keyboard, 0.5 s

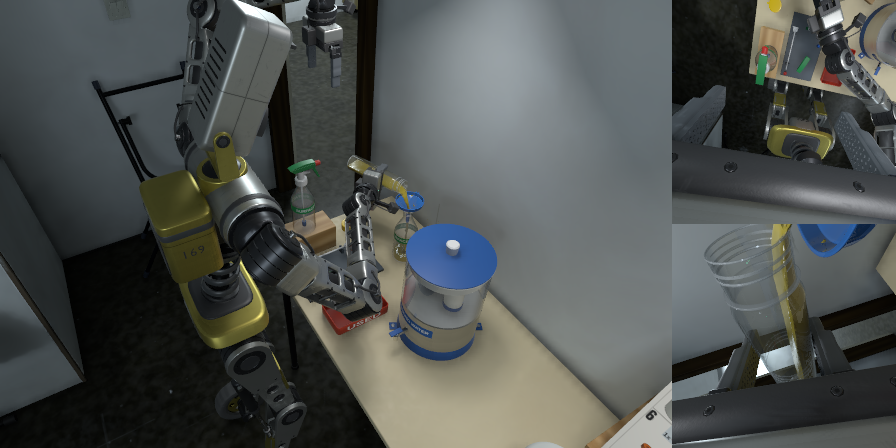R 130 892 1177, 40 19 90, -10 98 -16, 48. L -36 533 1120, 0 100 0, 49 0 -87, 110. Base. Camera 1151, -1 68 73, 100 1 0

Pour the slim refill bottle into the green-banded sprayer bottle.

R> r1 x10
